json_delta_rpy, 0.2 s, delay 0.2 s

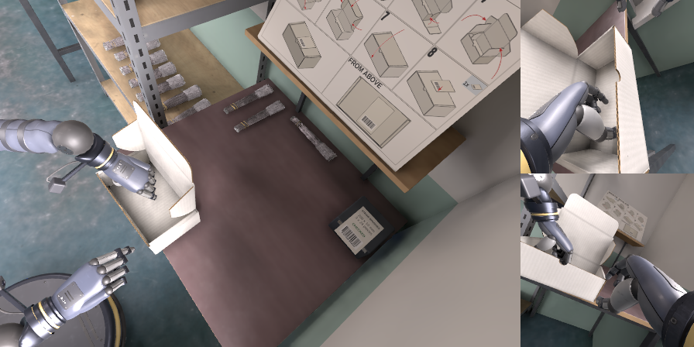R 480 -97 862, 69 17 -70, 72 -4 69, 25, tips 15 19 125, 15 75 125, 6 43 75, -10 40 66, -21 39 59. L 588 58 798, 12 6 -99, -47 88 0, 36, tips 15 -11 125, 15 -80 126, 6 -44 74, -10 -40 66, -21 -39 60. Base. Camera 582 -327 1528, 37 30 -88, 78 -61 13

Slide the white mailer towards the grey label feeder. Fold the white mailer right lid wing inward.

{"left": {"thumb": {"thumb_x": 0.0, "thumb_y": -1.3, "thumb_z": -0.1}, "index": {"index_x": 0.2, "index_y": 1.4, "index_z": -0.1}}, "base": {"forward": 17.8, "left": -0.2, "turn_left": -1.5}}
